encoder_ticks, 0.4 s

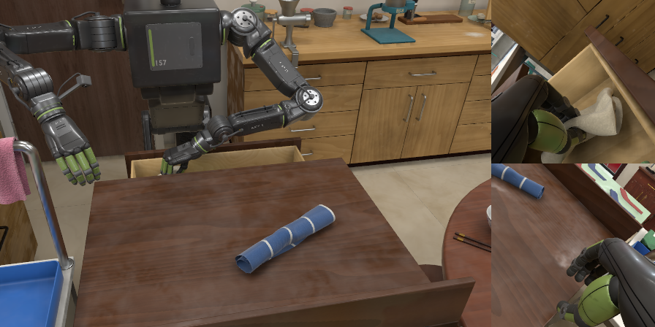R joints 105 61 -107 99 97 -43 14, 543 -236 926, 0 18 -98, 90 43 8, 36, tips 15 21 124, 21 72 125, 4 72 126, -13 73 122, -27 75 109. L joints 45 35 -83 115 60 -36 -19, 303 -52 718, 6 -27 -96, 1 96 -27, 1, tips 15 -34 125, 21 -51 126, 4 -49 126, -13 -47 122, -28 -49 109. Torso joints 336. Base. Camera 1435 -62 1496, -82 18 -54, 20 98 1
3239,2739,831,3170,3147,1564,2207,36,15,21,124,21,72,125,4,72,126,-13,73,122,-27,75,109,2556,2448,1108,3358,2733,1642,1833,1,15,-34,125,21,-51,126,4,-49,126,-13,-47,122,-28,-49,109,336,0,0,2048

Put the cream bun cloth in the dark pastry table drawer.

3239,2739,831,3170,3147,1564,2206,36,15,21,124,21,72,125,4,72,126,-13,73,122,-27,75,109,2543,2485,1078,3326,2840,1753,1700,0,17,-50,121,20,-43,123,5,-43,124,-13,-48,122,-28,-48,109,336,0,0,2048
